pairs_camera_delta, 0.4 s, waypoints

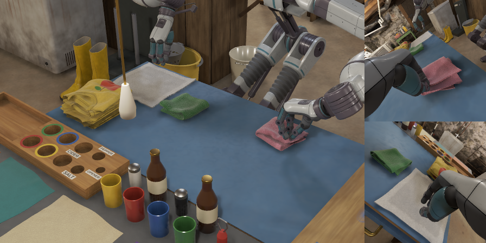R -75 -246 2058, 3 84 55, -52 48 -71, 10, tips 21 43 153, 29 74 154, 6 73 154. L 346 36 1653, -13 73 66, 74 52 -42, 0, tips 20 -50 154, 26 -62 154, 4 -63 155. Base. Camera 1805, -3 -83 -55

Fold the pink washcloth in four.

R: position x=+0 y=+1 z=+0 grip=-1 thumb thumb_x=+0 thumb_y=+0 thumb_z=+0 index index_x=+0 index_y=+0 index_z=+0 middle middle_x=+0 middle_y=+1 middle_z=-1 | L: position x=-2 y=-3 z=-3 rotation rx=+0.1 ry=+0.2 rz=-0.4 thumb thumb_x=+5 thumb_y=-29 thumb_z=-13 index index_x=+3 index_y=+19 index_z=-8 middle middle_x=+2 middle_y=+10 middle_z=-5 | base forward=+0 left=+0 turn_left=+0.0
